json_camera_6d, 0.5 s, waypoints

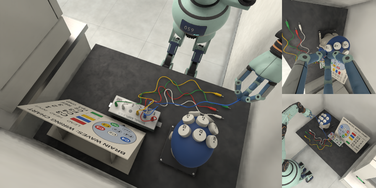R 312 8 555, -29 72 64, -73 27 -63, 4, tips 0 -18 147, 6 0 143, -6 -1 144. Base. Camera 839, -1 -42 -91
{"arm": {"position": [0.312, 0.008, 0.555], "rotation": [0.621, 0.645, -0.445, -0.730, 0.269, -0.628], "gripper": 0.004, "thumb": [0.000, -0.018, 0.147], "index": [0.006, 0.000, 0.143], "middle": [-0.006, -0.001, 0.144]}, "base": [0.000, 0.000, 0.000]}

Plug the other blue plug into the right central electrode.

{"arm": {"position": [0.296, 0.093, 0.500], "rotation": [0.858, 0.511, 0.046, -0.199, 0.414, -0.888], "gripper": 0.009, "thumb": [0.000, -0.018, 0.147], "index": [-0.009, -0.002, 0.134], "middle": [0.010, -0.003, 0.134]}, "base": [0.000, 0.000, 0.000]}
